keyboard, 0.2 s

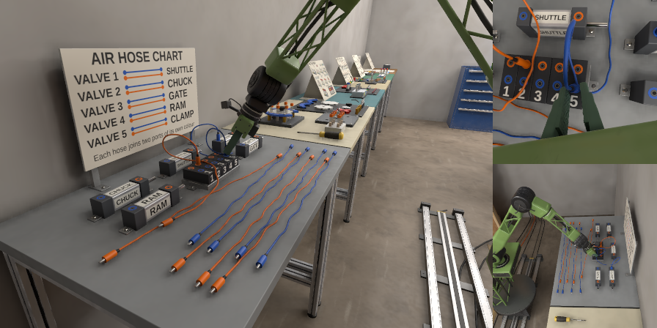R -60 317 880, -50 87 7, 13 0 99, 19. Base. Camera 371, 0 37 93, 100 -1 0

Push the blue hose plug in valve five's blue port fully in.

> x19
